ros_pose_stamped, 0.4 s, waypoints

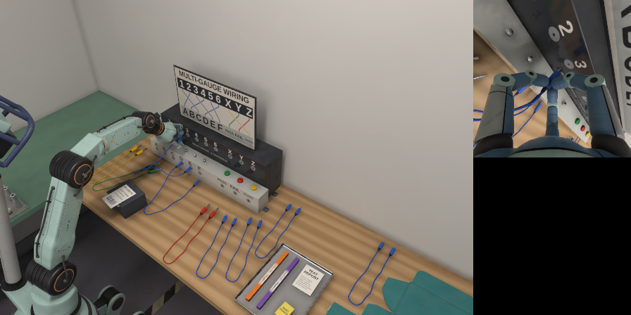R 691 89 158, 65 0 -76, 38 -86 32, 8, tips 0 -15 133, 7 4 130, -12 7 132. Base. Camera -168 -976 1186, 58 50 -65, 64 -77 -3
pose: {position: {x: 0.6908, y: 0.0894, z: 0.1576}, orientation: {x: 0.906, y: 0.245, z: 0.335, w: 0.088}}
gripper: {position: 0.0084}
thumb: {thumb_x: 0.0000, thumb_y: -0.0147, thumb_z: 0.1328}
index: {index_x: 0.0070, index_y: 0.0041, index_z: 0.1304}
middle: {middle_x: -0.0116, middle_y: 0.0072, middle_z: 0.1322}
base: {forward: 0.0000, left: 0.0000, turn_left: 0.000}

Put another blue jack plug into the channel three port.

pose: {position: {x: 0.6977, y: 0.0873, z: 0.1576}, orientation: {x: 0.906, y: 0.245, z: 0.335, w: 0.088}}
gripper: {position: 0.0000}
thumb: {thumb_x: 0.0000, thumb_y: -0.0060, thumb_z: 0.1261}
index: {index_x: 0.0077, index_y: 0.0044, index_z: 0.1319}
middle: {middle_x: -0.0053, middle_y: -0.0026, middle_z: 0.1243}
base: {forward: -0.0002, left: 0.0001, turn_left: 0.000}
